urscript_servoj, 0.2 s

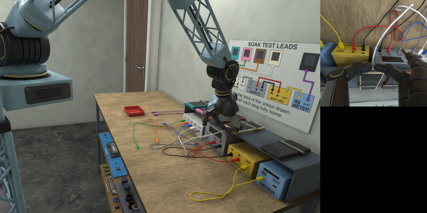R joints 77 55 42 99 -42 25 -88, 627 -516 147, 37 -3 -93, 30 95 9, 4, tips 0 -16 159, 30 94 176, 0 11 160, -30 95 176. Torso joints 620. Base. Camera -140 -821 489, 71 63 -32, 68 -73 7
servoj([1.3371, 0.9533, 0.7245, 1.7263, -0.7387, 0.4342, -1.5355])
rq_move(248)
set_thumb([0.000, -0.016, 0.159])
set_index([0.030, 0.094, 0.176])
set_middle([0.000, 0.011, 0.160])
set_ring([-0.030, 0.095, 0.176])
set_torso([0.620])
set_base([0.000, 0.000, 0.0000])

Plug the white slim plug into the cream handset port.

servoj([1.3449, 0.9558, 0.7308, 1.7293, -0.7455, 0.4310, -1.5537])
rq_move(255)
set_thumb([0.000, -0.001, 0.148])
set_middle([0.000, -0.011, 0.145])
set_ring([-0.030, 0.094, 0.177])
